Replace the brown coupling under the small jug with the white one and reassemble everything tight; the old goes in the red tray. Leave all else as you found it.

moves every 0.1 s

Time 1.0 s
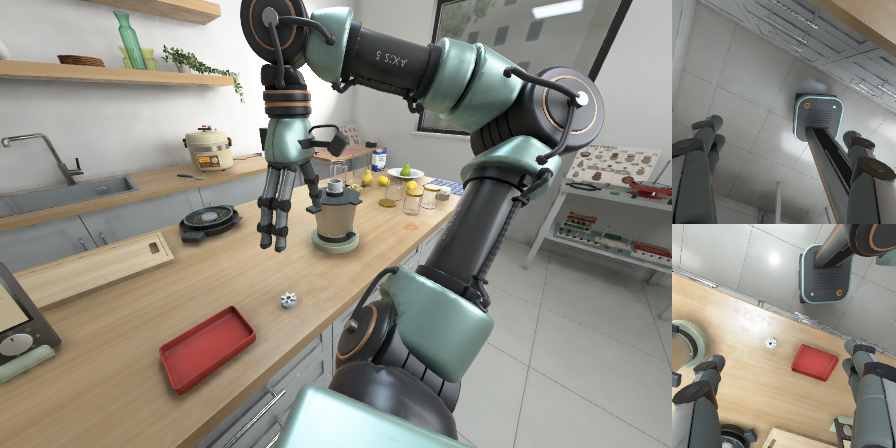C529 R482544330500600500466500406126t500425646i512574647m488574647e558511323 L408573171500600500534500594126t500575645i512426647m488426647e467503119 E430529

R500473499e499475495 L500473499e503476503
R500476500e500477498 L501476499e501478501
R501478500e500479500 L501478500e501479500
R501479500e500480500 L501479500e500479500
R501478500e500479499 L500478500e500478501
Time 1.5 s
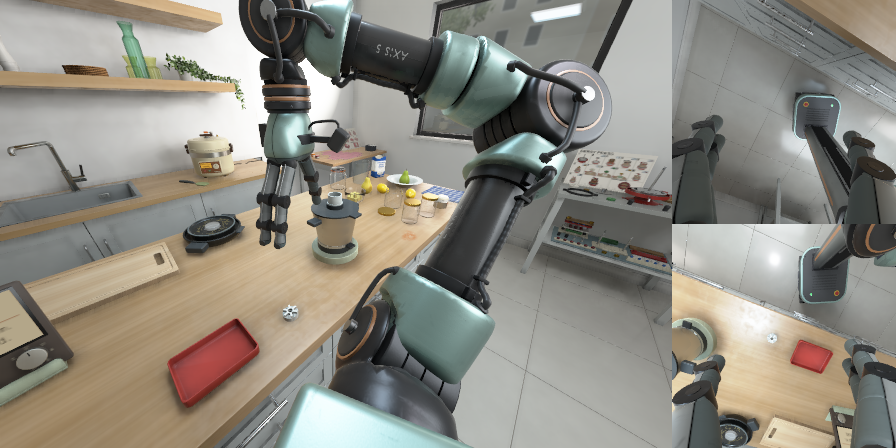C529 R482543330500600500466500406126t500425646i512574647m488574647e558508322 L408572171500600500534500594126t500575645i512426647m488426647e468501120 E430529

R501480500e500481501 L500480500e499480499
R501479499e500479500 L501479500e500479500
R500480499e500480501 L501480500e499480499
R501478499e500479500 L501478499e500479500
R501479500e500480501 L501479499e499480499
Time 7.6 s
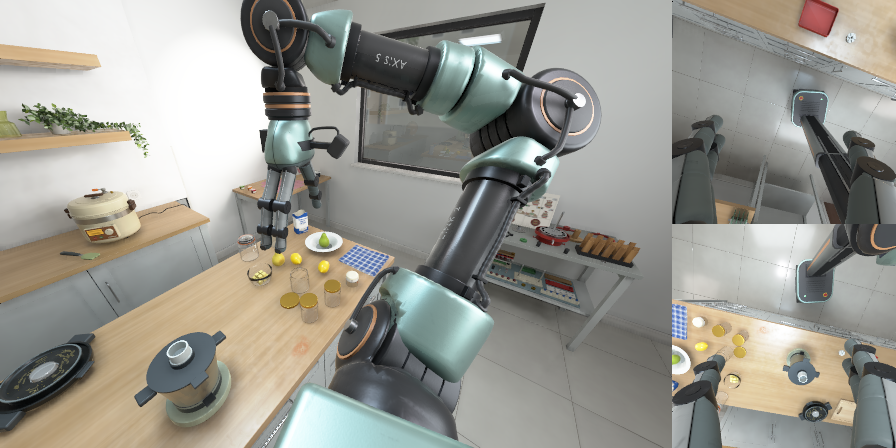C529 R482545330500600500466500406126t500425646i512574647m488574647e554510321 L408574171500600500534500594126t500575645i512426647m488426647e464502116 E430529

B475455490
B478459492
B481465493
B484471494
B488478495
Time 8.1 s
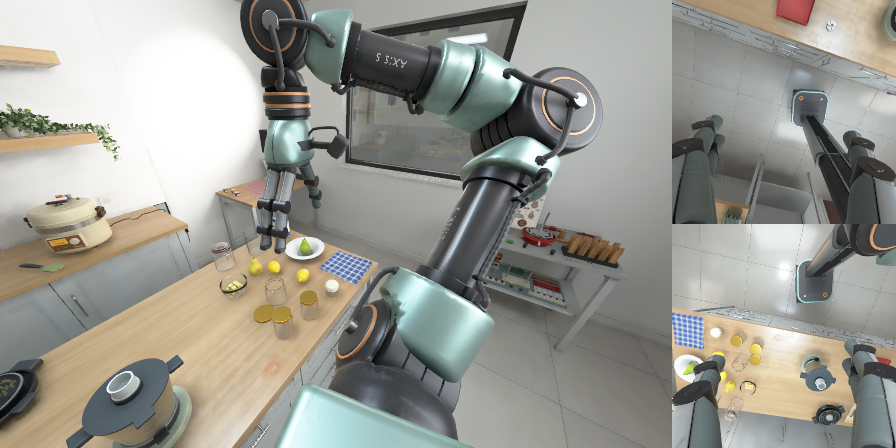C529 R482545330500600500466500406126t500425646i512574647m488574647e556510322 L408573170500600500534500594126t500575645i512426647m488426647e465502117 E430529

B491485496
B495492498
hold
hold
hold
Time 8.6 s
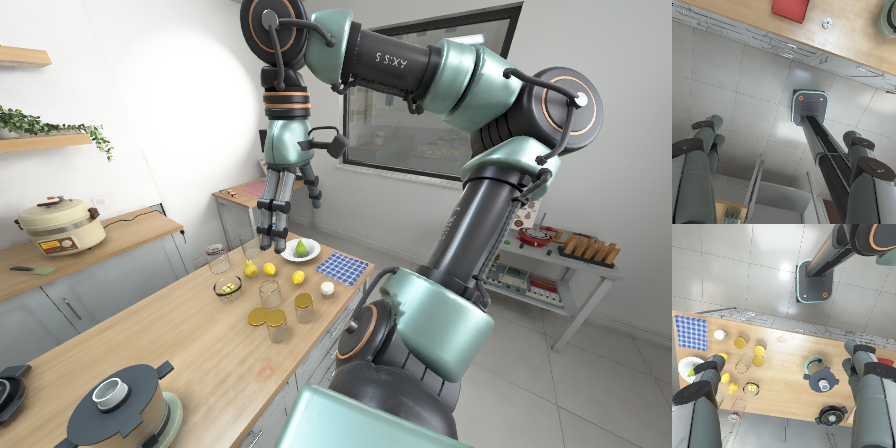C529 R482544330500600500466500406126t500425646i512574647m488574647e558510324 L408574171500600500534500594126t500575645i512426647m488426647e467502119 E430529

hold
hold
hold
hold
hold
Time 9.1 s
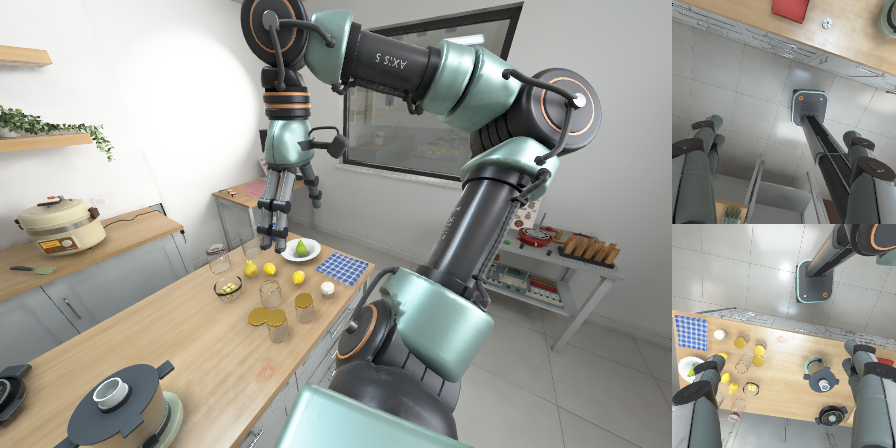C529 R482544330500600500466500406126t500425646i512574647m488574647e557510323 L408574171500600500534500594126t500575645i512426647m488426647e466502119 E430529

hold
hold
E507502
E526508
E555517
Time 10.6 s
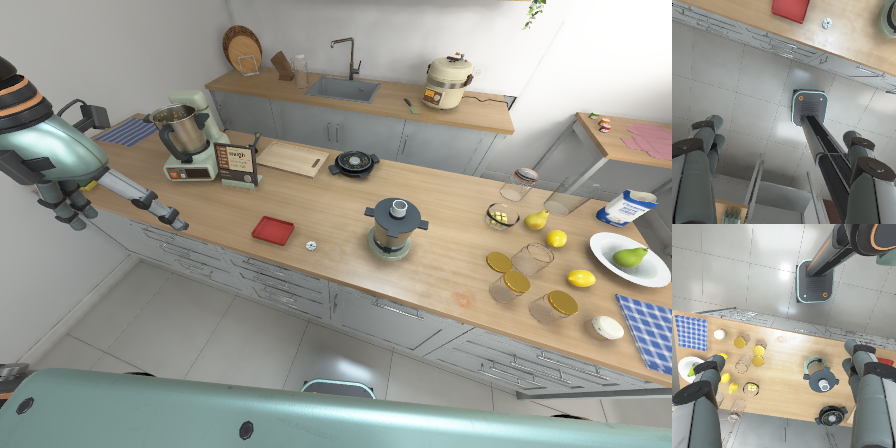C552 R595535268500600500401500510126t500425646i512574647m488574647e608501193 L423564302500600500599500490126t500575645i512426647m488426647e387492232 E506551

hold
hold
hold
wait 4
L501500500500499499500
L503502501500498498500
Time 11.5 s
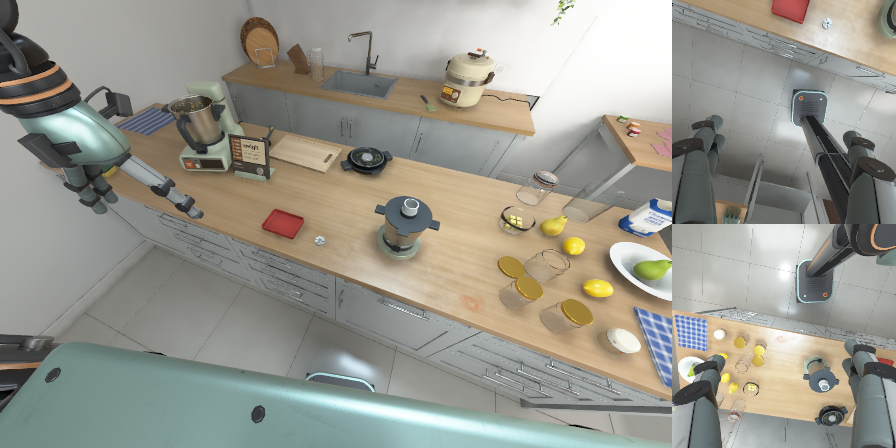C553 R597535264500600500401500514126t500425646i512574647m488574647e606500189 L426564305500600500599500487126t500575645i512426647m488426647e387492237 E508552

L505503502500496496500
L507504503500494495500
L509506505500492493500
L513507506500490491500
L515508507499488489500
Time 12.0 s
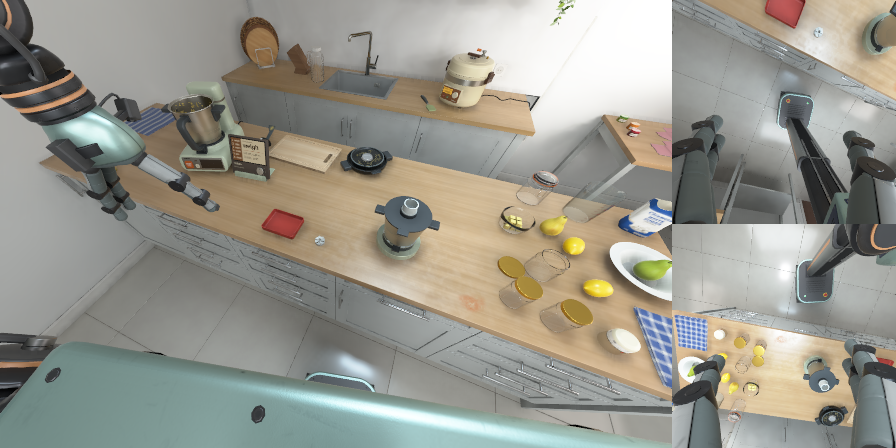C553 R597535264500600500401500514126t500425646i512574647m488574647e606500189 L431567307511599500599489499126t500575645i512426647m488426647e384495240 E508552

L517509508499487488500
L519509509498485487500
L521508509496482485500
L523507510494480483500
L524507510493479482500
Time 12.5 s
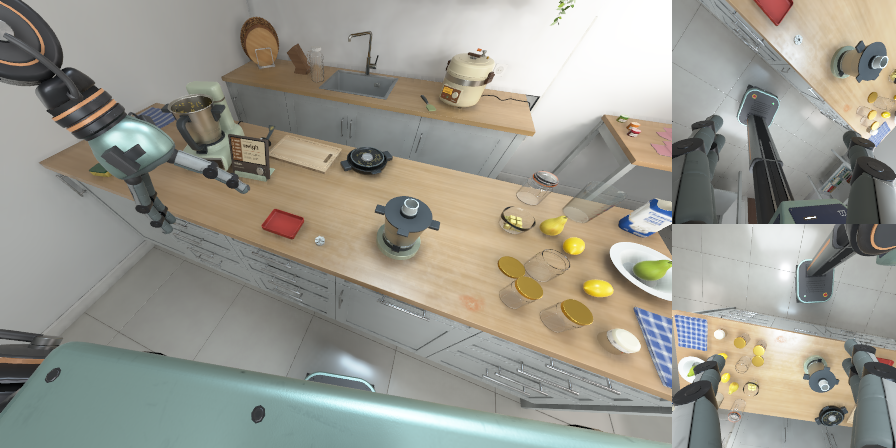C553 R597535264500600500401500514126t500425646i512574647m488574647e606500189 L442572312536593501589465529126t500575645i512426647m488426647e377503247 E508552

L525507511491477481500
L525506512488476479500
L525504513485474478500
L524502514483473478500
L524501515480472477500
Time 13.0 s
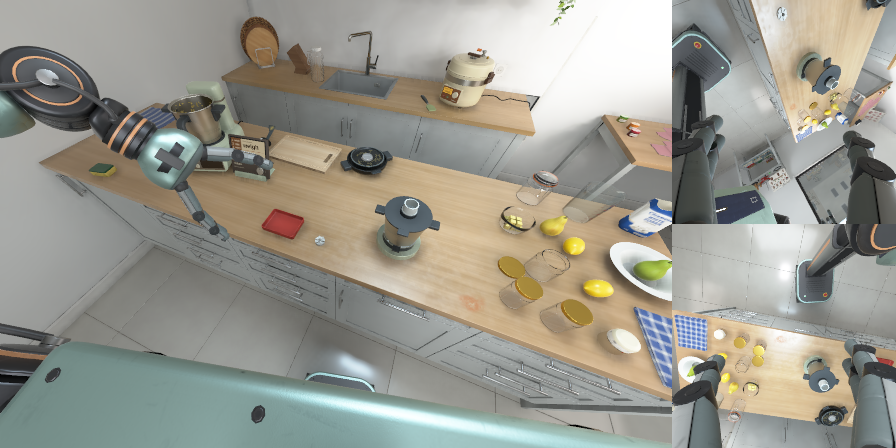C553 R597535264500600500401500514126t500425646i512574647m488574647e606500189 L457574320567574505548451573126t500575645i512426647m488426647e368519255 E508552

L521500515478473476500
L518499517475472475500
L515499518472472475500
L512500520469472473500
L508500520468474473500e494542502
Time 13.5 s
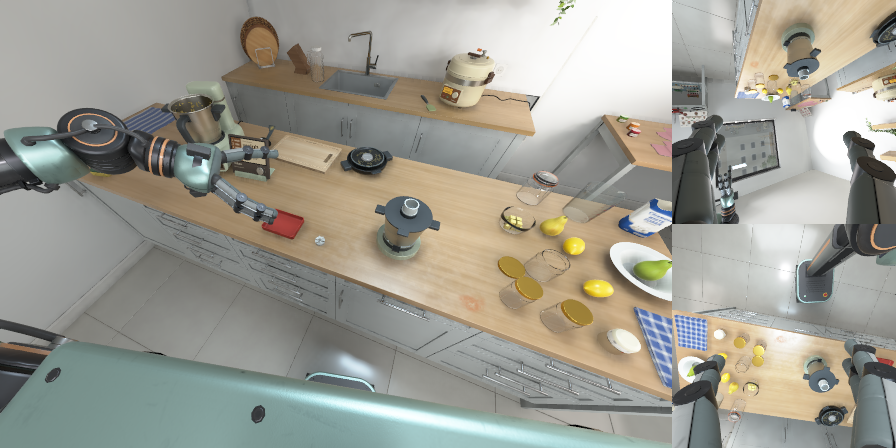C553 R597535264500600500401500514126t500425646i512574647m488574647e607500189 L466574330589542518486488598126t500575645i512426647m488426647e362541260 E508552

L504502522466474471500e497546501
L500504522465476471500e498545496
L497507522463476470500e500546494
L493510522463478469500e503544491
L489513520464479469500e504542490
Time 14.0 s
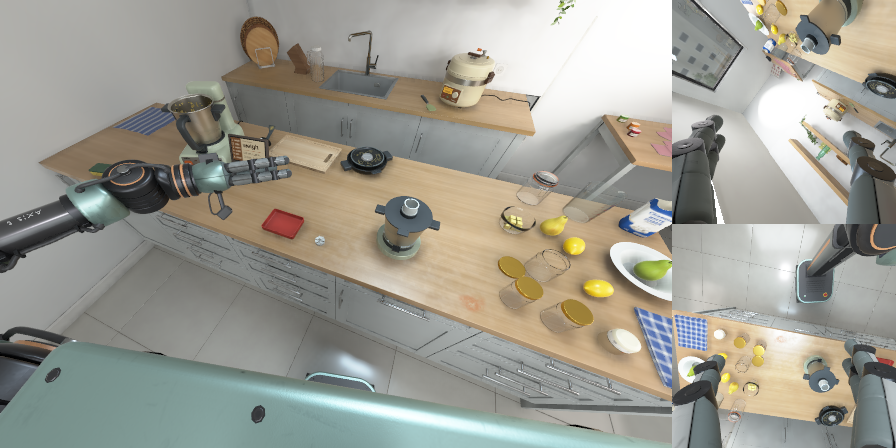C553 R597534264500600500401500514126t500425646i512574647m488574647e606500189 L466576343590511543461564566126t500575645i512426647m488426647e361565258 E508552

L486517520463480468500e507541485
L484520517465481468500e509539484
L482525516465481468500e510537483
L481527513467482468500
L480529510469483468500
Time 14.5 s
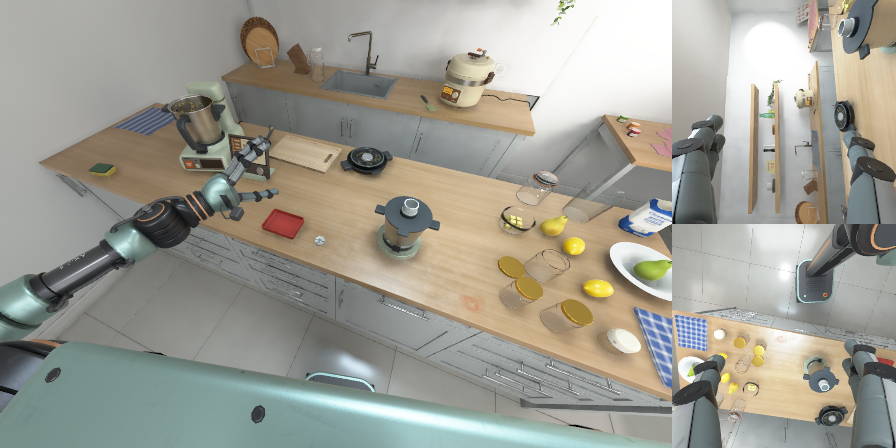C553 R597535264500600500401500514126t500425646i512574647m488574647e606500189 L456588354571498570502600501126t500575645i512426647m488426647e366586249 E508552

L480532507469483468500
L480533504472484470500
Re500500500 L481533501474484471500e514523480
L483533498477485473500
L484532496479485474500
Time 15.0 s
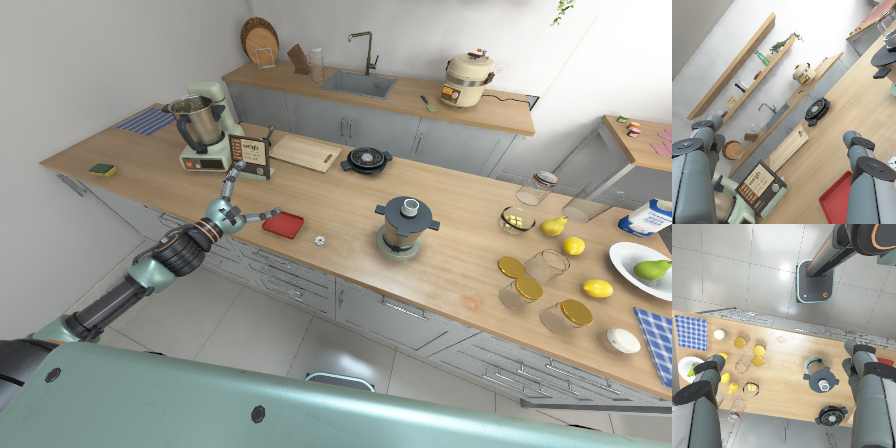C553 R597535264500600500401500514126t500425646i512574647m488574647e606500189 L445607356548505588558573464126t500575645i512426647m488426647e374600238 E508552

L485531494480486475500
L487529493482487478500
L489528492484488480500
L491525492487489482500
L492522492489490485500
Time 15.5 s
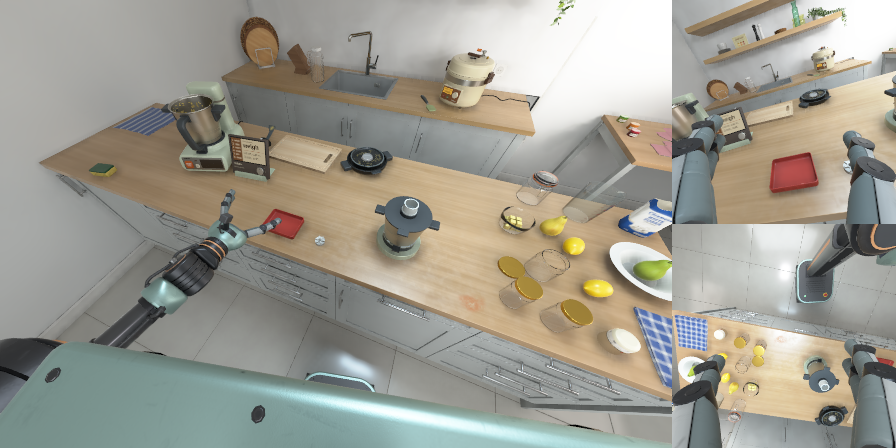C553 R597535264500600500401500514126t500425646i512574647m488574647e606500189 L438623353531518593589530465126t500575645i512426647m488426647e382608229 E508552

L493518492490492487500
L495514493492494490500
L496511495494495492500
L497507496496496495500
L499504498498498498500
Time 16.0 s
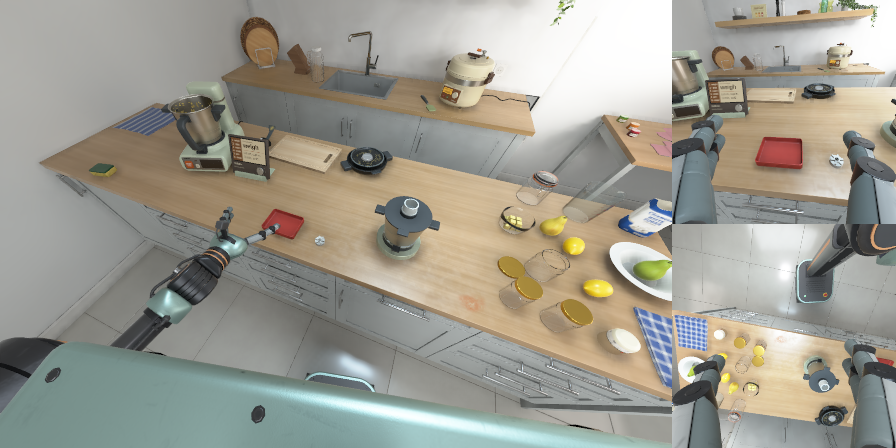C553 R597535264500600500401500514126t500425646i512574647m488574647e606500189 L435631351524526594596509473126t500575645i512426647m488426647e385610226 E508552

L500501499
hold
hold
hold
hold
L499498499
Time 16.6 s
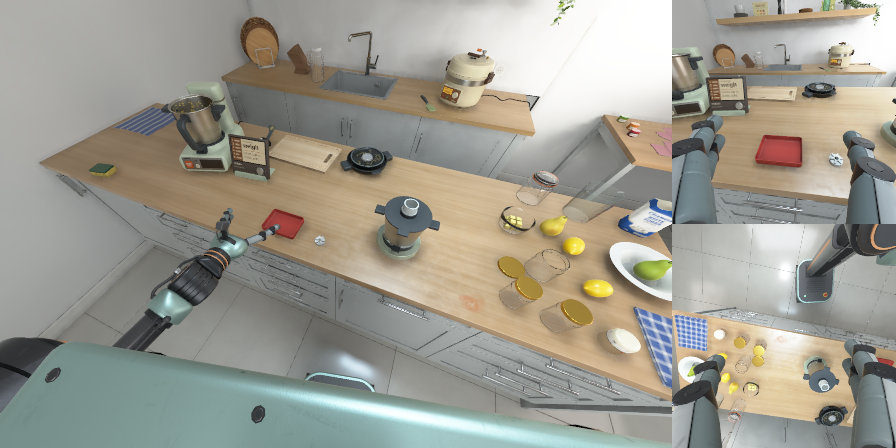C553 R597535264500600500401500514126t500425646i512574647m488574647e606500189 L435631350523526594596509474126t500575645i512426647m488426647e385611225 E508552

hold
hold
R497498514507500501500 L500499499
R494497528515500503500
R493495533518500504500
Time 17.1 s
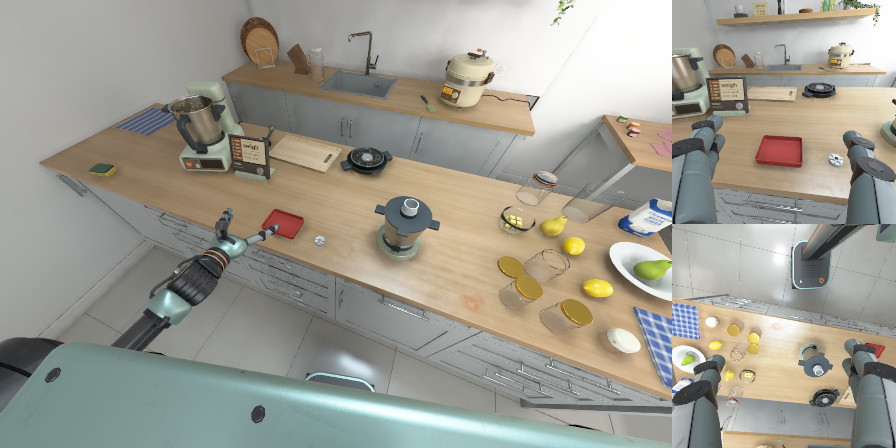C553 R595534273498599513401496514126t500425646i512574647m488574647e606500190 L435631350523526594596509474126t500575645i512426647m488426647e384610225 E508552

R493493533518500504500
R494490533519500503500
R494488533519500503500
R494486531519500503500
R494484529518500504500
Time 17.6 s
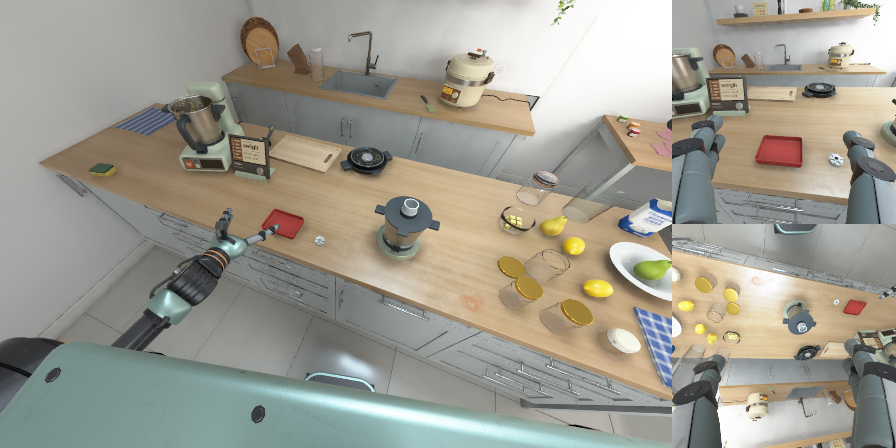C553 R592528291492589545402486510126t500425646i512574647m488574647e606500190 L435631350523526594596509474126t500575645i512426647m488426647e384610225 E508552

R494481529519500504500
R494479528519500503500
R494477526519500503500
R494475524518500504500
R495473523519500504500
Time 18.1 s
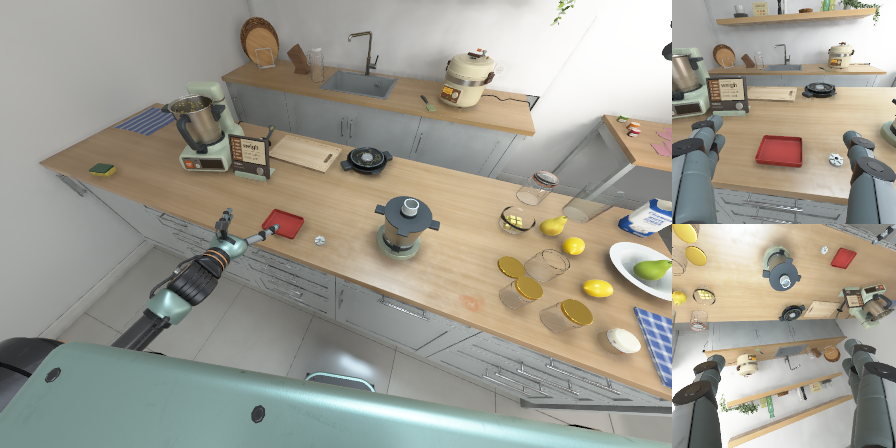C553 R589516307486568572403476504126t500425646i512574647m488574647e606500189 L435631350523526594596509474126t500575645i512426647m488426647e384610225 E508552

R496472522519500503500
R496471520519500503500
R496469518518500504500
R497468514518500504500
R497466513519500503500
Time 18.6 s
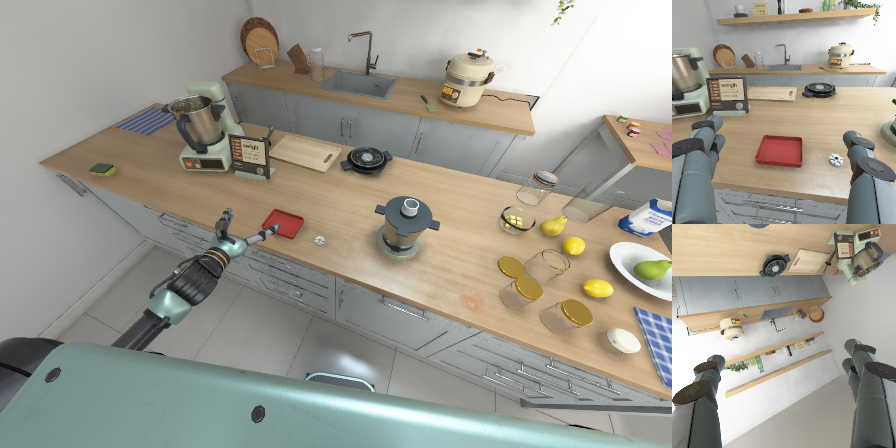C553 R587501316483543589404471496126t500425646i512574647m488574647e606500189 L435631350523526594596509474126t500575645i512426647m488426647e384610225 E508552

R497466511519500503500
R498469508517500503500
R499479504511500502500
hold
hold
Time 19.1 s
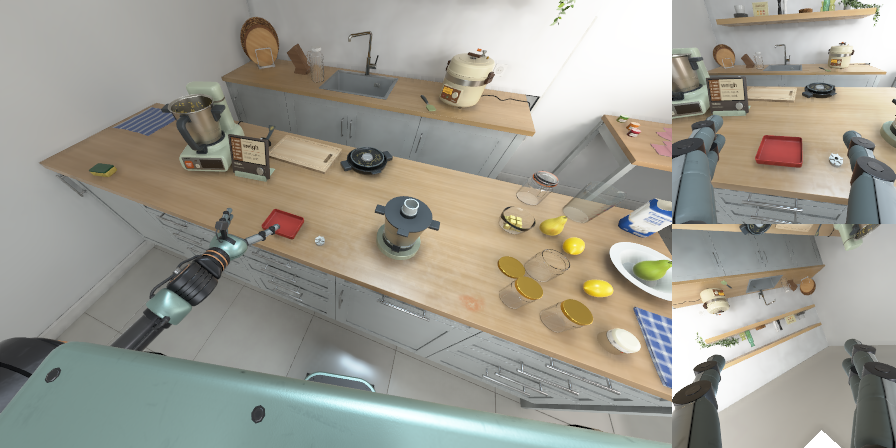C553 R586488321482521596406469489126t500425646i512574647m488574647e606500189 L435631350523526594596509474126t500575645i512426647m488426647e384610225 E508552

hold
hold
hold
R499499498
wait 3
R500499499
R500499499501499501500
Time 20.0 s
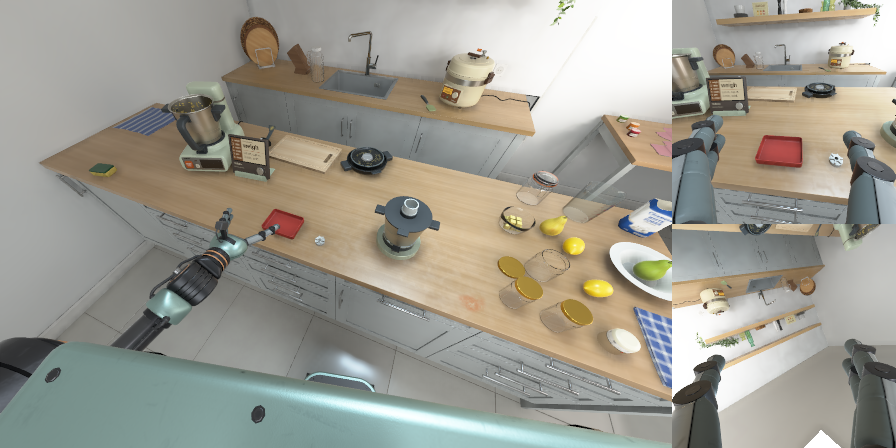C553 R586488321482521596406469489126t500425646i512574647m488574647e606500189 L435631350523526594596509474126t500575645i512426647m488426647e384610225 E508552

R500499500
R500500501501498502500
R500500502501498503500
R499500502501497504500
R499500503502496505500
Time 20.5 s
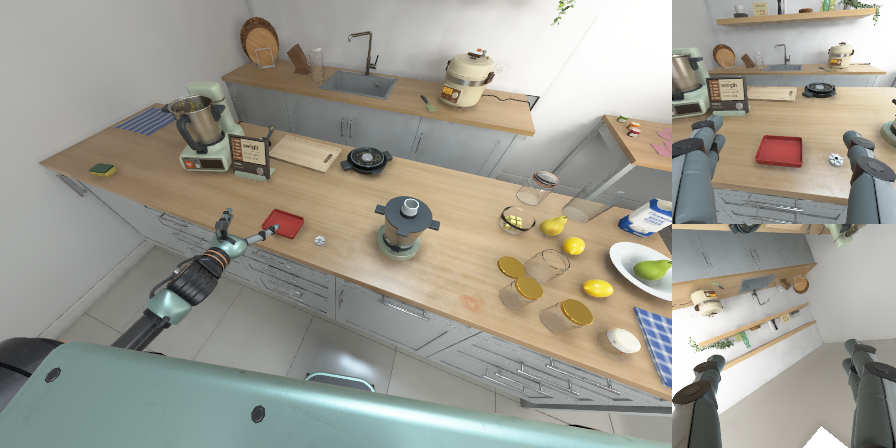C553 R586488322477518596408464484126t500425646i512574647m488574647e609502191 L435631350523526594596509474126t500575645i512426647m488426647e384610225 E508552

R499500504503496506500
R500500505503495507500
R500500505503495508500
R501500506503495510500
R501500506503494510500
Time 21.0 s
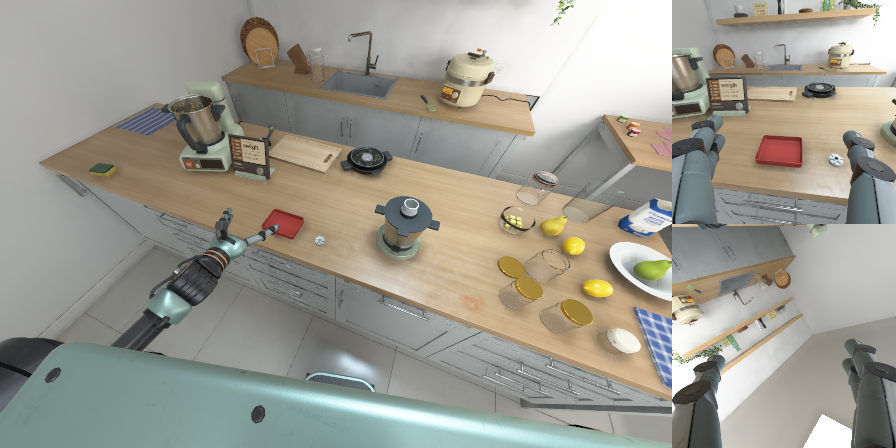C553 R585488325466508594417451474126t500425646i512574647m488574647e618509196 L435631350523526594596509474126t500575645i512426647m488426647e384610225 E508552

R502500506504494511500
R503501507504494512500
R504502508504494513500
R505502508505495514500
R506502509505495515500
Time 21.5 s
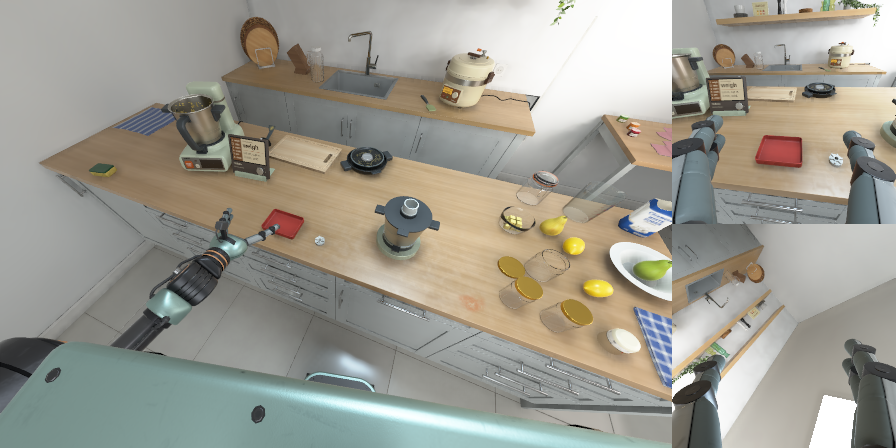C553 R587489330456491590433436461126t500425646i512574647m488574647e628522204 L435631350523526594596509474126t500575645i512426647m488426647e384610225 E508552

R508503509504495516500
R510505510504495516500
R510507511504495517500
R511509512503496518500
R512510513503497519500
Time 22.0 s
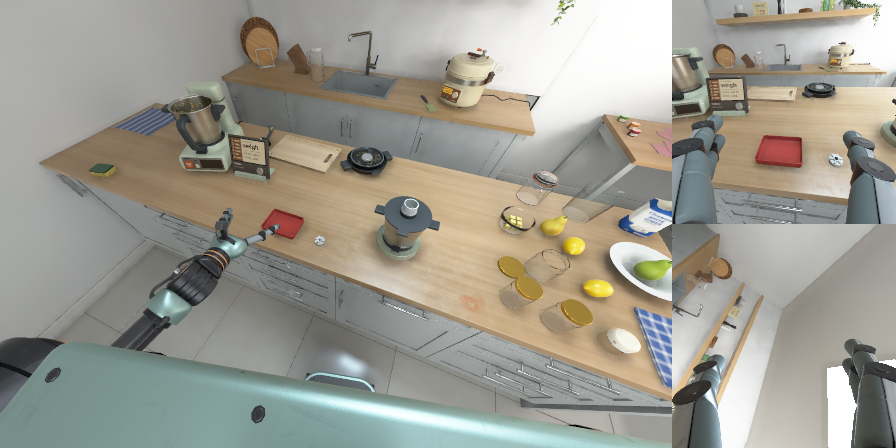C553 R593493336455471584460422452126t500425646i512574647m488574647e636541215 L435631350523526594596509474126t500575645i512426647m488426647e384610225 E508552

R513513513503497520500
R514515514502498519500
R515519515501498520500
R514522515500499520500
R513525516500499520500
